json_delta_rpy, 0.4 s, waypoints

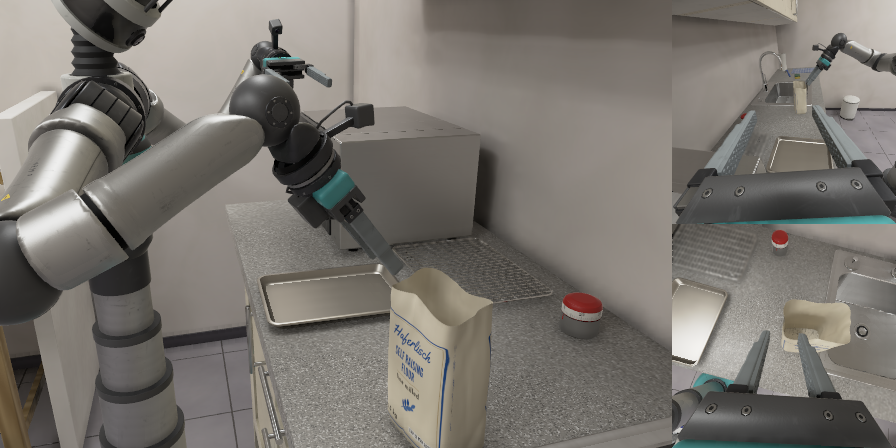R 347 -382 231, 60 11 -79, 17 -98 0, 40. L 376 144 379, 20 -97 -17, -98 -20 -1, 80. Camera 131 -953 496, 25 90 -35, 96 -27 0

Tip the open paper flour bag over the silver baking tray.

{"right": {"position": {"x": 31.9, "y": 4.6, "z": -46.2}, "rotation": {"roll": 0.0, "pitch": 0.0, "yaw": 0.7}, "grip": 0.38}, "left": {"position": {"x": 0.2, "y": -0.2, "z": 0.0}}}
